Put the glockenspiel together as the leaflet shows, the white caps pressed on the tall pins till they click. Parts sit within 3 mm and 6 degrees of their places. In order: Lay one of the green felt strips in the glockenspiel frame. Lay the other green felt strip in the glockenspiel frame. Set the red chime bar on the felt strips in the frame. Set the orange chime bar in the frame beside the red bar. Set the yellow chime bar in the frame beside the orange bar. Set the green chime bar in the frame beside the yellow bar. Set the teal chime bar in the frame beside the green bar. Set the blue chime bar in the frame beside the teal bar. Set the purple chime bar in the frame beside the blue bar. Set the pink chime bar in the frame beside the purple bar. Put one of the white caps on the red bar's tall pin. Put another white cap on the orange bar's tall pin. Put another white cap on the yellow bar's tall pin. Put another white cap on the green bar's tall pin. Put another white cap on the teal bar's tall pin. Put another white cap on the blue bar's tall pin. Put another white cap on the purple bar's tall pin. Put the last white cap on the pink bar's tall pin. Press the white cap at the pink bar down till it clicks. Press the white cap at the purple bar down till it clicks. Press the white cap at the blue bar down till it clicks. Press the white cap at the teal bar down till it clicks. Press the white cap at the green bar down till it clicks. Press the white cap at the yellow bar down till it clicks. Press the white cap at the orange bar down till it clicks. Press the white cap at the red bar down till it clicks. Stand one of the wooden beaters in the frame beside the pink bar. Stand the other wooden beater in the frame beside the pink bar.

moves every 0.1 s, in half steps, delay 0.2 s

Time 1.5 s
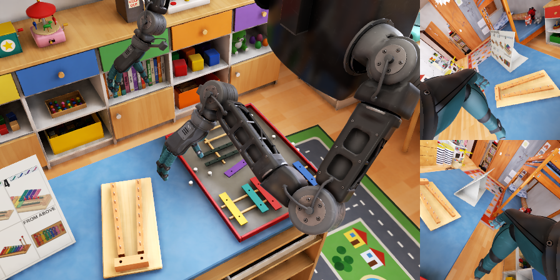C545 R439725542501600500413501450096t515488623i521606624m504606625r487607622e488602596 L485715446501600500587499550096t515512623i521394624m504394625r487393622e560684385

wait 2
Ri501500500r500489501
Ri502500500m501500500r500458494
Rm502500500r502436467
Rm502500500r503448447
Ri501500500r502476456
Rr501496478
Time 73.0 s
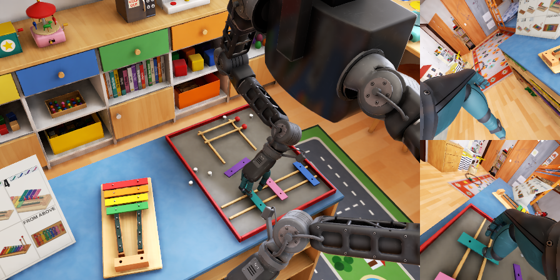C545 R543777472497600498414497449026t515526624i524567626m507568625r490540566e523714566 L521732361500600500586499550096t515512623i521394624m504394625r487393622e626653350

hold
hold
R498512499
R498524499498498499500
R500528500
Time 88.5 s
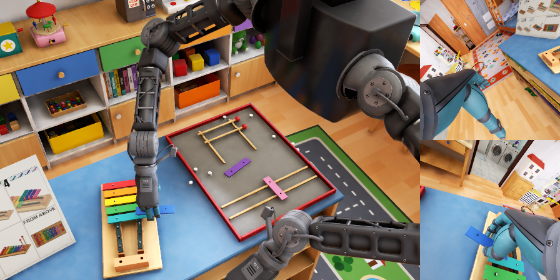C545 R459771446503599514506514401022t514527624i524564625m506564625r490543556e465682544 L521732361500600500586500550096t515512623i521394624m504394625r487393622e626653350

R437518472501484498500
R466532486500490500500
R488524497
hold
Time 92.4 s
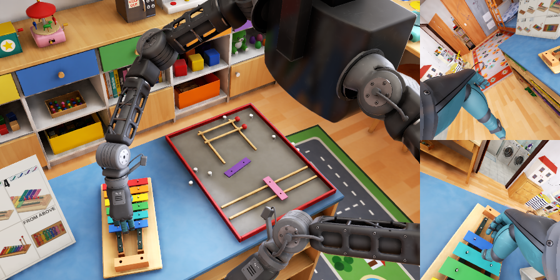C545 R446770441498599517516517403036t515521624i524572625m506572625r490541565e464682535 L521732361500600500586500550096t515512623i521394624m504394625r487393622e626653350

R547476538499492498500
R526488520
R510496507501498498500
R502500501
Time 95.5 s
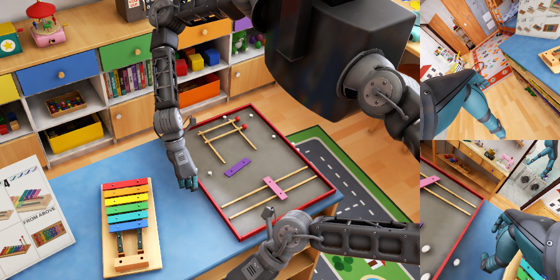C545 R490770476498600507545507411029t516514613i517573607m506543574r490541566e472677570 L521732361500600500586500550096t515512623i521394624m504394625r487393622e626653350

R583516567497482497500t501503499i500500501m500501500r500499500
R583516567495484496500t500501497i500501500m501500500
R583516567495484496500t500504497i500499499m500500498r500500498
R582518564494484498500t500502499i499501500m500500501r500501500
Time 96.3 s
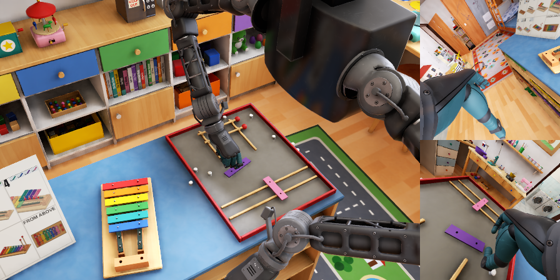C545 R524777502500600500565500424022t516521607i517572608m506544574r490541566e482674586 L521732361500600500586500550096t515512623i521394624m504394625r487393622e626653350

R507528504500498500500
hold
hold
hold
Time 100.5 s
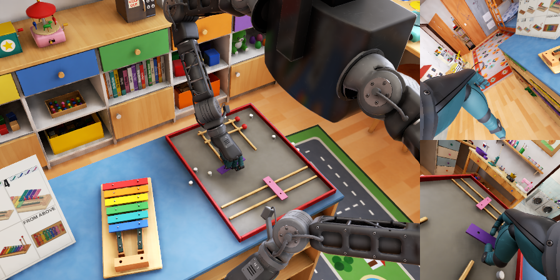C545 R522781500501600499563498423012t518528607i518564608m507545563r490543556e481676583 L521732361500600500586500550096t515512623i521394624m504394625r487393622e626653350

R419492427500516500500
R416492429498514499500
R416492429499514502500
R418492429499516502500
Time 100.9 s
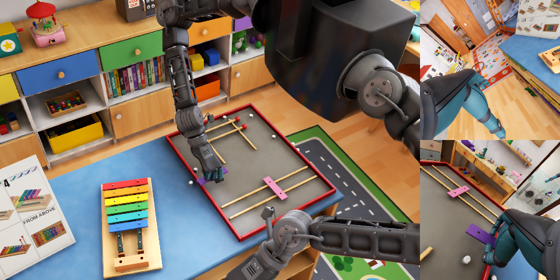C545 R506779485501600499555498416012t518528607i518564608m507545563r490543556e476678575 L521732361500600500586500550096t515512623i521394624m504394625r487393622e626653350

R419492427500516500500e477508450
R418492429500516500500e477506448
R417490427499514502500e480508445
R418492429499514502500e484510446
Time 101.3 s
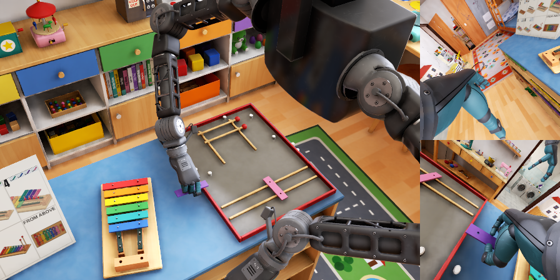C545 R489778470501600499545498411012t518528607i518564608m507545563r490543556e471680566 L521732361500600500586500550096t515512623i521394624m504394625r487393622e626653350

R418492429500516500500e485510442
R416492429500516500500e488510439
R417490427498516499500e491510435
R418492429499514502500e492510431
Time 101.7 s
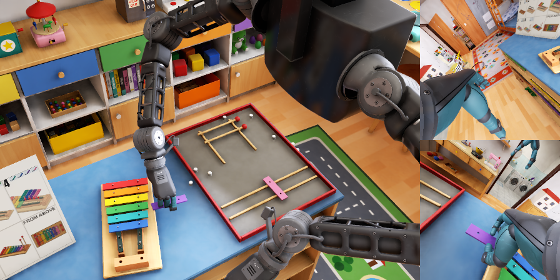C545 R471776456501600499536498407012t518528607i518564608m507545563r490543556e467682554 L521732361500600500586500550096t515512623i521394624m504394625r487393622e626653350

R419494432499514502500e495508430
R421496432499514502500
R435506442500514500500
R458524463t499508495
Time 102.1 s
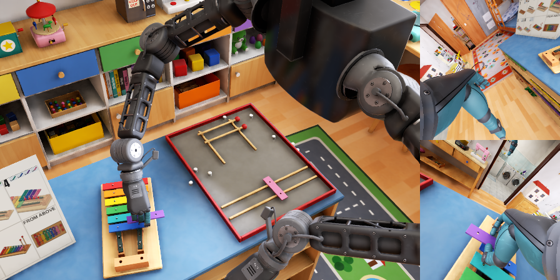C545 R452775439501600498525498403012t518528607i518564608m507545563r490543556e466685536 L521732361500600500586500550096t515512623i521394624m504394625r487393622e626653350

R482528484499504502500
R495518496499502502500
R498504499
hold
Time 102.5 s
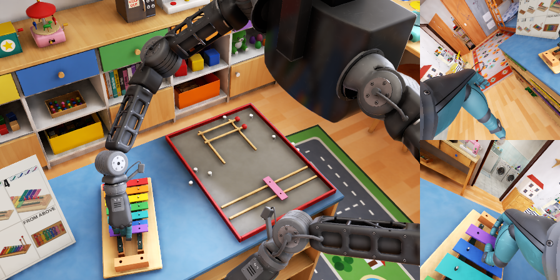C545 R445778432501600498520498402012t517528607i518564608m507545563r490543556e468688528 L521732361500600500586500550096t515512623i521394624m504394625r487393622e626653350

hold
hold
hold
R499500498502502494500
R499500498506504487500
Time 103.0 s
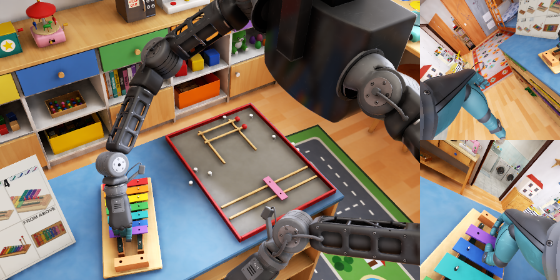C545 R445779432500600498519498402012t517528607i518564608m507545563r490543556e468688528 L521732361500600500586500550096t515512623i521394624m504394625r487393622e626653350

R499502496
R501504498501502496500
R502508501
R499512502
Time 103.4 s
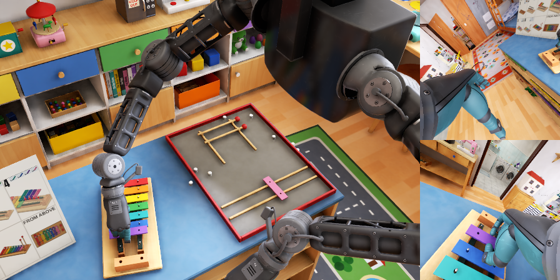C545 R444779431506600501517500402012t517528607i518564608m507545563r490543556e469688525 L521732361500600500586500550096t515512623i521394624m504394625r487393622e626653350

R500512500
R500512500
R500510500
R500510500
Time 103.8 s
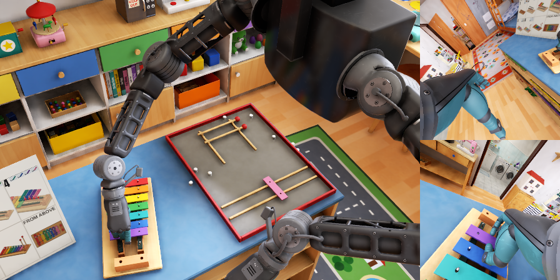C545 R445781432506600500517499401012t517528607i518564608m507545563r490543556e470689524 L521732361500600500586500550096t515512623i521394624m504394625r487393622e626653350

hold
hold
hold
Rt499506497i501492496
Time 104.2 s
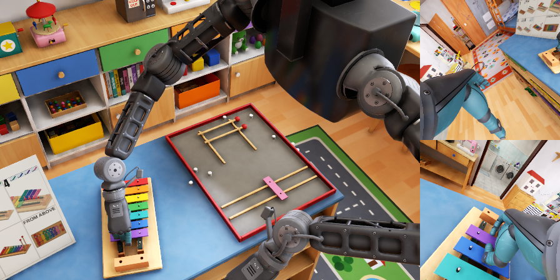C545 R445783432506600500517499401012t517528607i518564608m507545563r490543556e471690523 L521732361500600500586500550096t515512623i521394624m504394625r487393622e626653350

Rt500502499i500497499
Rt500499500i500501500
Rt500496501i500503500
Rt500495500i500505500
Ri500504500
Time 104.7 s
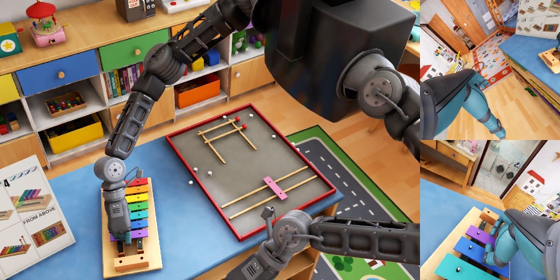C545 R445783432506600500517499401012t517528607i518565608m507545563r490543556e470690523 L521732361500600500586500550096t515512623i521394624m504394625r487393622e626653350

hold
Rt500496500
hold
R499496502t499495501
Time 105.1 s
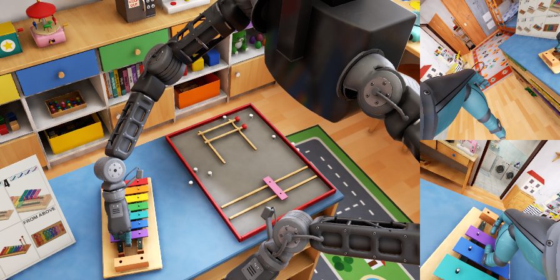C545 R445783431506600500517499401016t517525606i518569608m507545563r490543556e471690523 L521732361500600500586500550096t515512623i521394624m504394625r487393622e626653350

R499486502t500499501i500501500m500500502r500499502
R506462502500498500500t500501500m500499504r500499504
R515440506500492500500t500503500i499500500m500499507r500499505e471466538
R539432517500480500500i499500499m500499507r500499506e471462550
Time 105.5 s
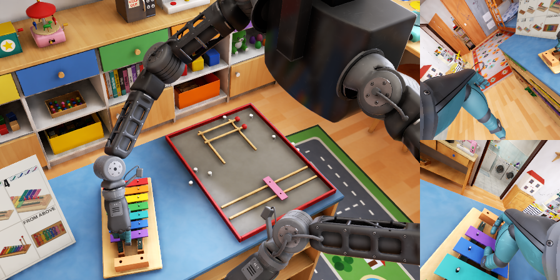C545 R445781432506600500517499401020t517522607i518570608m507545564r490542557e470690524 L521732361500600500586500550096t515512623i521394624m504394625r487393622e626653350

R561436525498470499500m500500506r500499505e477468552
R565452527499470498500m500500504r500499505
R550466522501476498500m500500503
R526482511
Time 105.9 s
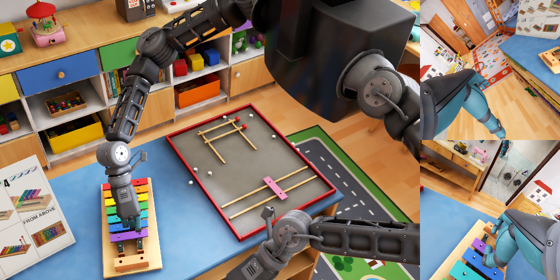C545 R455767436506600501534499406017t517524607i517570608m507544572r490540564e464682536 L521732361500600500586500550096t515512623i521394624m504394625r487393622e626653350

R508494502500496500500
hold
hold
R500500500
Rt501498504i500503506m499500504
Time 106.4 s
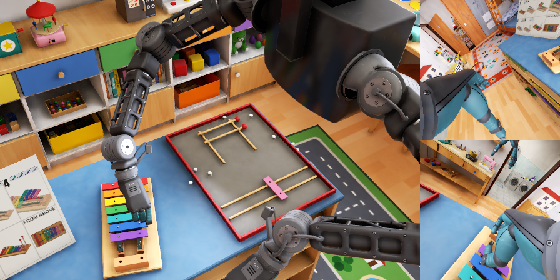C545 R458764438506600501539499408017t517525607i517570607m507543574r490540566e464681537 L521732361500600500586500550096t515512623i521394624m504394625r487393622e626653350

Rt501489513i501515515m499502521
Rt501477517i504527517m498523542
Rt499471513i506530510m500555545
Rt500474504i505518503m501554530
Rt498485499i504506500m502537511
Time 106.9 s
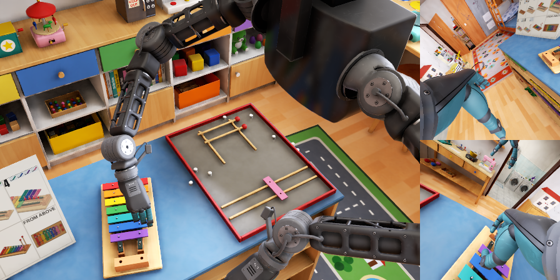C545 R458764438506600501539499408048t518509622i519591625m505552606r490540566e464681537 L521732361500600500586500550096t515512623i521394624m504394625r487393622e626653350

Rt498493498i502503499m501519500
hold
hold
hold
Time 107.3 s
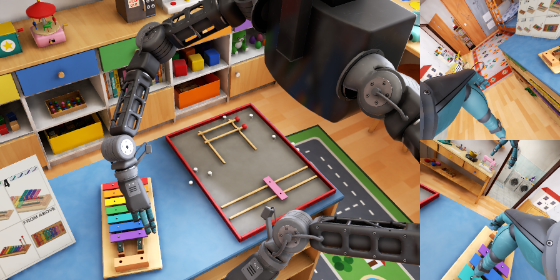C545 R458764438506600501539499408096t516489623i524604625m506603626r490540566e464681537 L521732361500600500586500550096t515512623i521394624m504394625r487393622e626653350

hold
R524502511500488500500t500514501i500491500m500490500
R550504522500476500500t500517501i500489500m500488500
R572508531498466499500t500515501i500489500m500488500
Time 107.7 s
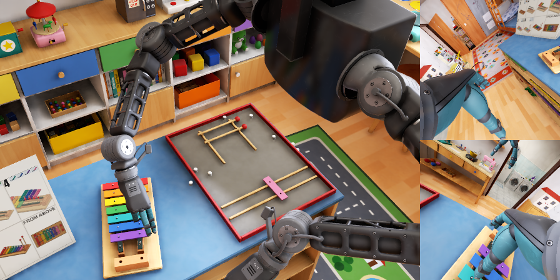C545 R460764438506600501541499409096t515490624i524603625m506605625r490540566e464681538 L521732361500600500586500550096t515512623i521394624m504394625r487393622e626653350

R580508535498462499500t500512500i500489500m500488500
R585508536498460499500t500514500i500487500m500488500e504502516
R585508536500460500500t500514500i500488500m500488500e501500511
R583508536500460500500t500512500i500489500m500488500e502502509
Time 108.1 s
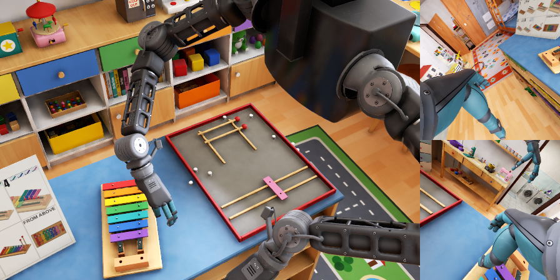C545 R474766444506600501561498421067t515507624i524588626m506590625r490540566e465682541 L521732361500600500586500550096t515512623i521394624m504394625r487393622e626653350

R585508536498460499500t500509500i500488500m500488500e504506507
R586508534498460499500t500508500i500489500m500488500
R585508536501460498500t500500499i500499500m500499500
R585508536501460498500t500507499i500497499m500497499r500500499
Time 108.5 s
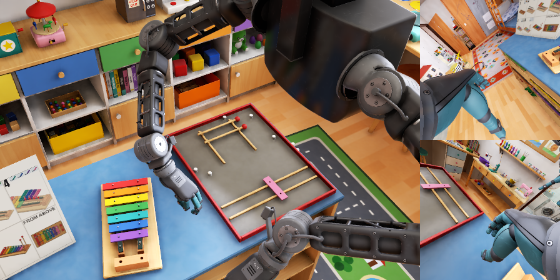C545 R493767453505600501583497444034t515523624i524571626m506573625r490540566e466683544 L521732361500600500586500550096t515512623i521394624m504394625r487393622e626653350

R585508536500462500500t500499500i500499500m500499500r500500501
R585508536498462499500t500507499i500494499m500494499r500500499e503508488
R586508534498460499500t501511498i499493499m500493499r500500497
R583508536500460500500t500501500i500499500m500499500r499500500
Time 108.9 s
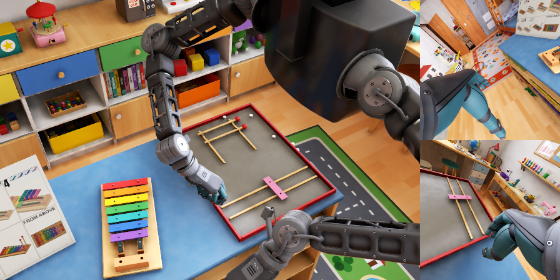C545 R509769459504600502594497466029t515526624i524569625m506571625r490540566e467685543 L521732361500600500586500550096t515512623i521394624m504394625r487393622e626653350

R585508536500460500500t500504500i500498500m500498500r500500499
R585508536498460499500t499493502i501503501m500501501r500500502
R585508536498460499500
R585506536500460500500e510516463
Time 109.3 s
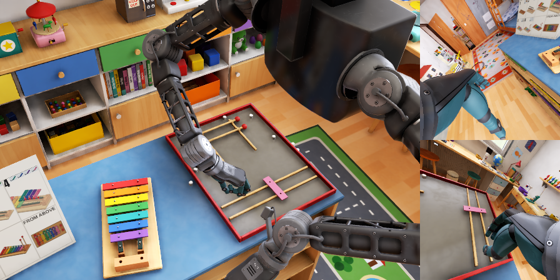C545 R528770468504600502600496498020t515531624i524565625m506567625r490540565e469688539 L521732361500600500586500550096t515512623i521394624m504394625r487393622e626653350

R586506534500460500500t500498500i500501500e512518456
R584508534500460500500e517522455
R585510536498462499500e523526455
R583512536498462499500
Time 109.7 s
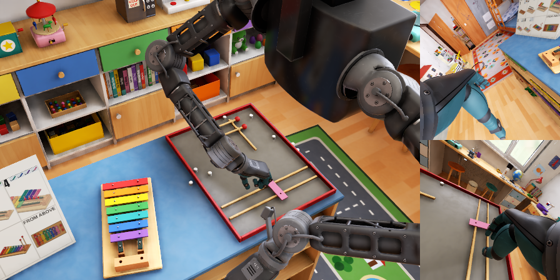C545 R546772475503600502596496526026t515526624i524567625m506567625r490540566e472693531 L521732361500600500586500550096t515512623i521394624m504394625r487393622e626653350

R576518532500466500500
R552532521500476500500
R528540512500486500500
R509530507
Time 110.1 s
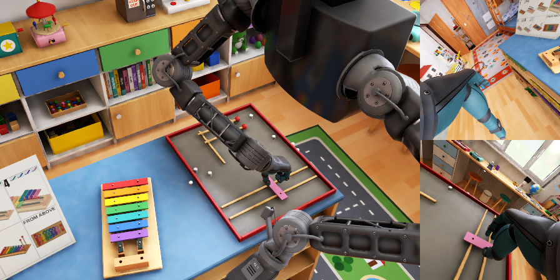C545 R561776482503600502588497548026t515526624i524568625m506567625r490540566e478698522 L521732361500600500586500550096t515512623i521394624m504394625r487393622e626653350

hold
hold
hold
R496512501500498500500
R494524500500494500500
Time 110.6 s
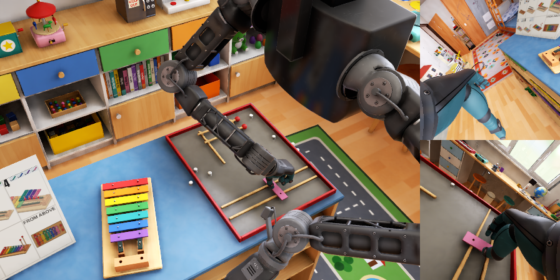C545 R562780482503600502586497550026t515526624i524568625m506567625r490540566e479700521 L521732361500600500586500550096t515512623i521394624m504394625r487393622e626653350

R494526500
R498520501
hold
R500504500
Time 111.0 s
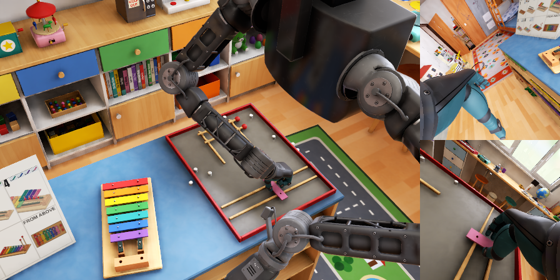C545 R561784483503600502585497552027t515526624i524568625m506567625r490540566e481701521 L521732361500600500586500550096t515512623i521394624m504394625r487393622e626653350

hold
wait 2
Rt500505500i500495500m500495500
hold
Rt500505500m500495500
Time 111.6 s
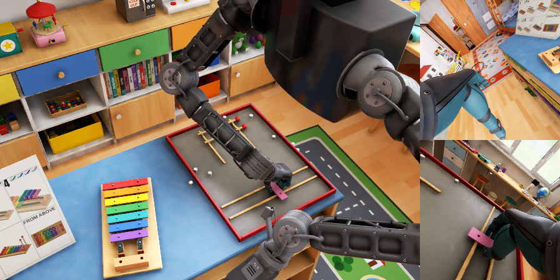C545 R561785483503600502585497552025t515527624i524567625m506567625r490540566e481701521 L521732361500600500586500550096t515512623i521394624m504394625r487393622e626653350

Ri499499499m500499499
Rt501509498i499498499m500498499r500500498
Rt501513496i499496498m500496497r500500497
R500496500i499495499m500495498
R496468499500502500500t501512497i499493499m500493498r500500497
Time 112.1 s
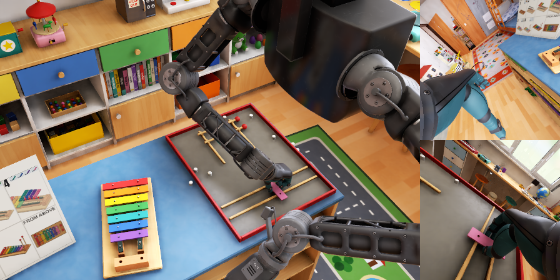C545 R561785483503600502585497552022t515529625i524566625m506566625r490540564e481701521 L521732361500600500586500550096t515512623i521394624m504394625r487393622e626653350

R488442492500506500500r500500497
R462446481502518501500
R436466468503530503500r500501497
R420484459503538503500
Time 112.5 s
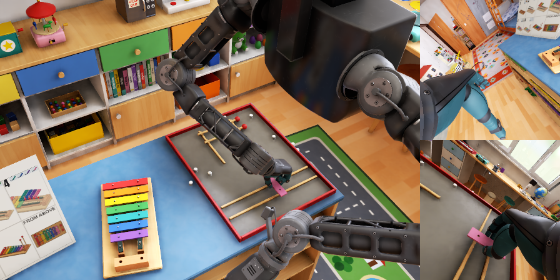C545 R558776481503600502588497548022t515528625i523565626m507565626r490540561e477698523 L521732361500600500586500550096t515512623i521394624m504394625r487393622e626653350

R419492456503540503500
R417496456503540503500r500501497e477476529
R418496458503540505500e481476524
R417496456503540505500e483480522
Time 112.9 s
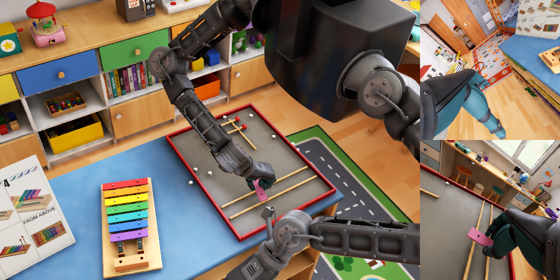C545 R541774472501600504598498522022t515528625i523565626m507565626r490541558e472693530 L521732361500600500586500550096t515512623i521394624m504394625r487393622e626653350

R417496456501540502500e488484521
R417498456501540502500e489486518
R418496458503540505500e490486514
R418496458503540505500e491488510
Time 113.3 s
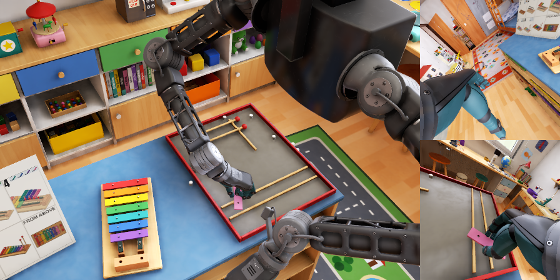C545 R524773463500600506600500493021t515528625i523565626m507565626r490542556e469689534 L521732361500600500586500550096t515512623i521394624m504394625r487393622e626653350

R416496458503540505500e492488506
R417496456503540505500e493490502
R419496456503540505500e494492498
R419496456501540502500e495492496
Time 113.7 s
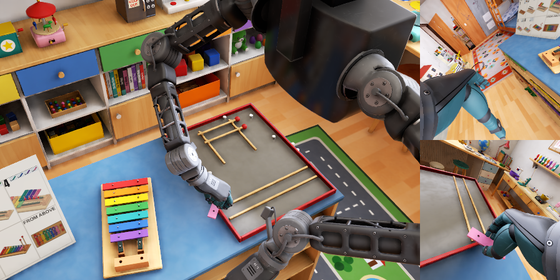C545 R507773455499600509594504465021t515528625i523565626m507565626r490542556e467687535 L521732361500600500586500550096t515512623i521394624m504394625r487393622e626653350

R418496458501540502500
R416496458503540505500
R417496456503540505500
R417496456503540505500
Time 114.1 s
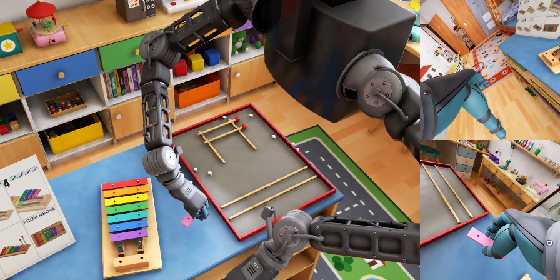C545 R490772446500599511579507440021t515528625i523565626m507565626r490542556e466685533 L521732361500600500586500550096t515512623i521394624m504394625r487393622e626653350

R417496456501540504500e496492476
R419496456501540504500e495490474
R418496458503540505500
R418496458503540505500
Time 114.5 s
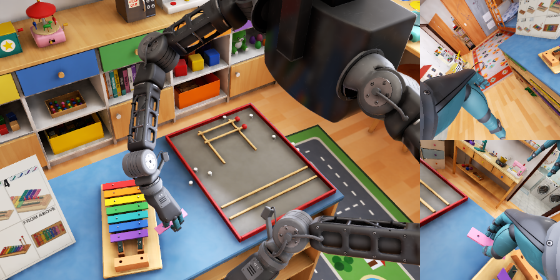C545 R475771438500599513562510422021t515528625i523565626m507565626r490542556e466685530 L521732361500600500586500550096t515512623i521394624m504394625r487393622e626653350

R417496456503540505500
R419498456503538505500
R424500460503536505500
R442516471501528504500
